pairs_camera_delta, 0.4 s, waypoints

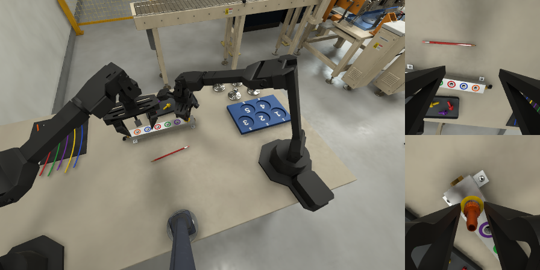R -73 -83 798, 0 57 82, -21 80 -56, 29. L -201 -18 556, -4 58 81, -89 35 -29, 66. Camera 657, 0 -57 -82

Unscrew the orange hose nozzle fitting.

R: position x=+0 y=+0 z=+0 rotation rx=+0.1 ry=+27.3 rz=+39.1 grip=-1 | L: position x=+0 y=+0 z=+0 rotation rx=+0.0 ry=-0.1 rz=+0.1
